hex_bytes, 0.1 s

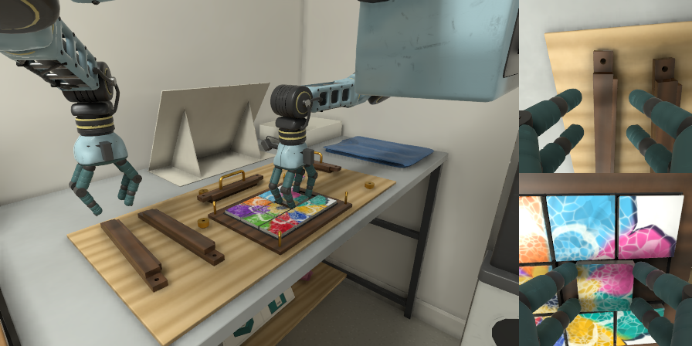R 77 297 662, 5 100 5, 69 -8 72, 45, tips 19 -31 131, 19 31 131, -19 31 131, -19 -31 131. L -293 248 541, 0 100 0, 75 0 66, 40, tips 19 28 131, 19 -28 131, -19 -28 131, -19 28 131. Base. Camera 332, 0 34 94, 100 1 0

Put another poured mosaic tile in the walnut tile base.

8008008008008008009378007DD80180082F80180082A8018007D0801800800800800800800A5C800800800800800800800800800800800800800800800
